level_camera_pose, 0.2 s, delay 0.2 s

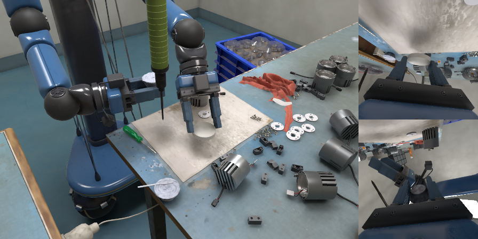R -58 363 583, 94 0 33, -33 0 94, 42. L 56 425 503, 16 74 -65, 97 1 25, 57. Camera 490, 0 63 78, 100 1 0
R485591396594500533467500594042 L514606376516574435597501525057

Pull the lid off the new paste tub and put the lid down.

R485591396594500533467501594028 L515617373522575437594500533046
